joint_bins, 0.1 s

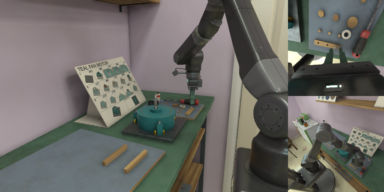R joints 44 44 81 0 55 -60, 391 -416 60, 0 0 -100, 26 -96 0, 19. Torso joints 454. Base. Camera 187 648 403, 39 -88 -28, -92 -40 -3

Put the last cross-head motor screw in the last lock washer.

128 130 129 128 125 128 43 128 128 128 128
